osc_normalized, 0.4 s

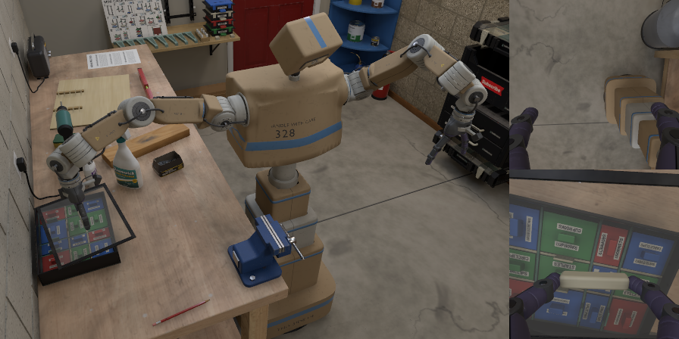R 116 -784 991, 0 0 -100, 98 17 1, 73, tips 0 -45 146, 0 45 146. L 440 355 1147, 0 0 -100, 0 -100 0, 126, tips 0 75 146, 0 -74 147. Base. Camera 1188 -676 1965, -71 32 -63, 40 92 2

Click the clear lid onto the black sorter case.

[-0.090, -0.148, -0.011, -0.011, -0.004, -0.208, 0.07, 0.000, 0.000, 0.000, 0.000, 0.000, 0.000, 0.000, 0.000, 0.000, 0.000, 0.000, 0.000, -1.00, 0.000, 0.000, 0.000, 0.000, 0.000, 0.000, 0.000, 0.000, 0.000]
